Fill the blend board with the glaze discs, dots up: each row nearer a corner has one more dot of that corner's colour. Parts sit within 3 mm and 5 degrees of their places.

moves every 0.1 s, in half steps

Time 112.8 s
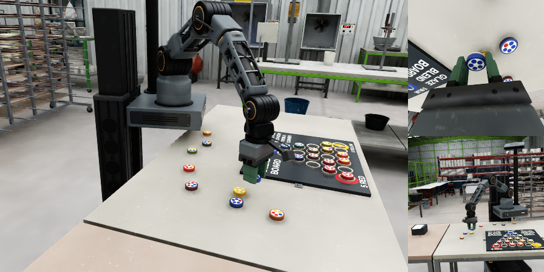C520 R538601445500600499436500423036e505498502

R538500604501484502500
R538500604500484500500
R537498605500486500500
R535498604502486499500
R537500603502486499500
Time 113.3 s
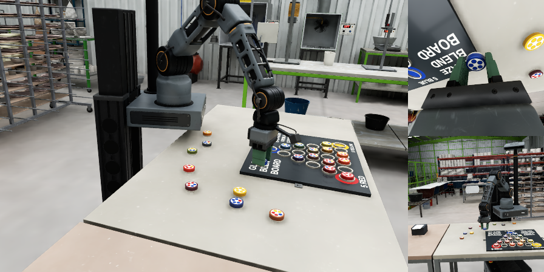C520 R548601473500600499447500415036e511488515

R537500603500486500500
R538500604501486502500
R538498604501486502500
R538500604502486499500
R537500603502486499500
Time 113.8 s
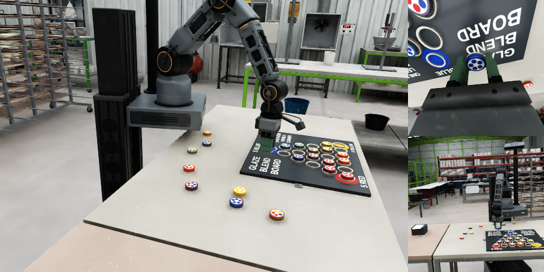C520 R558601500500600499459499409036e517483529

R535502599502486499500
R534506595500486500500
R527510576500490500500
R521512553500492500500
R512510528
